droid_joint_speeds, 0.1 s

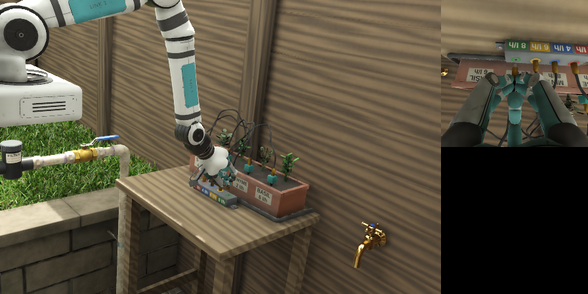R joints 11 62 106 -14 -34 -36, 680 -89 894, 70 -1 -71, 55 63 54, 15, tips 0 -17 148, 16 -5 148, 7 4 143, 13 -17 93, -6 -6 143. Torso joints 865. Camera -270 -1042 1432, 65 69 -31, 75 -66 10

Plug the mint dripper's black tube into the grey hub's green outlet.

[-0.02, 0.09, -0.09, 0.03, 0.00, -0.01, 0.90, 0.000, 0.000, 0.000, 0.000, 0.000, 0.000, 0.000, 0.000, 0.000, 0.000, 0.000, 0.000, 0.000, 0.000, 0.000, 0.000]
